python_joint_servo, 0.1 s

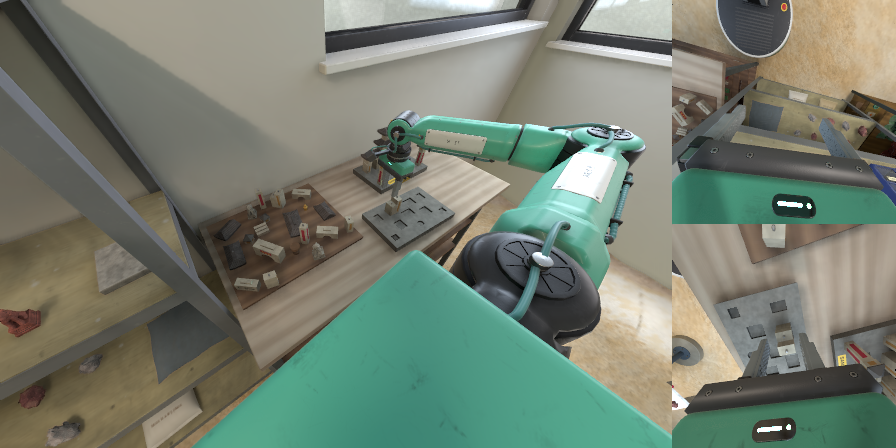R joints 88 92 -95 106 -92 83 -64, 439 -580 996, 0 0 -100, 98 -20 0, 44. L joints 128 70 -92 140 125 -101 73, 315 278 1222, 0 0 -100, 0 100 0, 110. Torso joints 691. Base. Head -41 48. Camera 112 -53 1480, 50 -44 -75, -66 -75 0
right.servo_j([1.527, 1.608, -1.650, 1.854, -1.603, 1.446, -1.121])
right.gripper.move(0.044)
left.servo_j([2.237, 1.222, -1.606, 2.438, 2.179, -1.770, 1.277])
left.gripper.move(0.110)
torso.move(0.691)
base.move(0.000, 0.000, 0.000)
head.move(-0.718, 0.840)

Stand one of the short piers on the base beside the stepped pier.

right.servo_j([1.521, 1.549, -1.622, 1.921, -1.606, 1.471, -0.925])
